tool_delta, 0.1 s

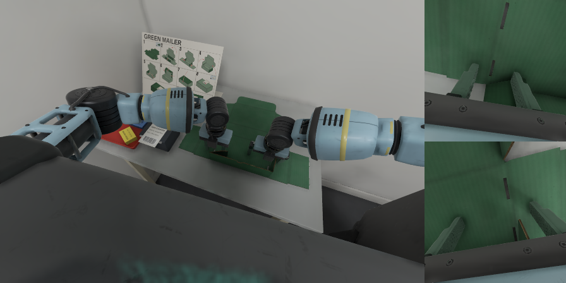R 212 546 308, 6 98 18, 94 0 -34, 110. L 12 533 335, 0 100 -1, 94 0 -34, 56. Base. Head 16 55. Camera 562, 0 82 58, 100 0 0

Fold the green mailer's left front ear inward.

R495500513501499500499 L487512501500500500501 B500500500
